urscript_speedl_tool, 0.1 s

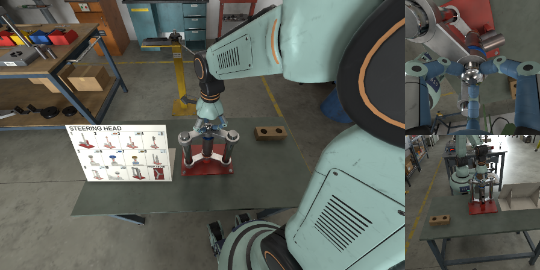R 23 448 362, 0 100 -1, 74 1 67, 29, tips 0 -23 132, 21 9 132, -18 13 132. Base. Camera 734, 0 81 59, 100 0 0

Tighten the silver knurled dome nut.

speedl(in_tool([0.000, 0.000, 0.000, 0.00, 0.00, 0.00]), a=5)
rq_move(227)
set_thumb([0.000, -0.040, 0.010])
set_index([0.070, 0.020, 0.020])
set_middle([-0.050, 0.040, 0.020])
set_base([0.000, 0.000, 0.00])
